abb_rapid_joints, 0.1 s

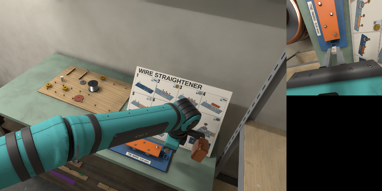R joints 57 2 106 7 73 50, 409 -489 86, 9 7 -99, 94 -34 6, 15. Camera -41 -347 763, 74 -4 -67, 1 -100 7
MoveAbsJ [57.1,1.7,105.9,7.2,73.0,50.4], vmax, fine, tool0;
g_MoveTo 15.0;

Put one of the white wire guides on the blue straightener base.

MoveAbsJ [58.2,2.4,108.4,10.0,70.0,49.9], vmax, fine, tool0;
g_MoveTo 8.5;
